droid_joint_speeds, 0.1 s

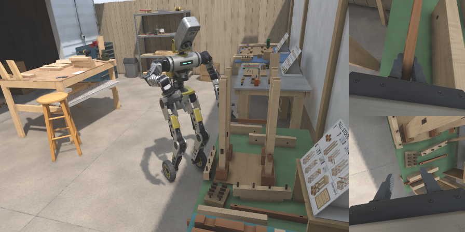R joints 83 36 -56 35 -97 91 -140, 623 -361 543, 21 35 -91, 65 65 40, 59. L joints -34 39 -23 70 115 32 -40, 163 487 82, 55 44 -71, 62 -78 -1, 19. Torso joints 398. Base. Camera 1822 -1001 1107, -82 41 -40, 47 88 -7

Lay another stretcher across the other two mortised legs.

[0.00, 0.01, 0.00, 0.02, 0.00, 0.00, 0.01, 0.46, -0.40, 0.28, 0.00, 0.84, -0.01, 0.37, -0.39, 1.00, -0.001, 0.000, 0.000, 0.00]
